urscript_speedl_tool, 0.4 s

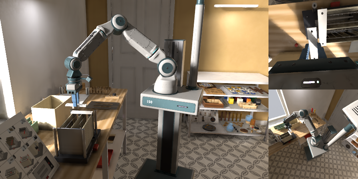R -319 415 1101, 0 100 1, -8 1 -100, 25. Base. Camera 623, 0 29 96, 100 -1 0

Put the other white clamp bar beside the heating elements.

speedl(in_tool([0.053, 0.271, -0.016, 0.01, 0.00, -0.02]), a=5)
rq_move(255)
set_base([0.000, 0.000, 0.000])
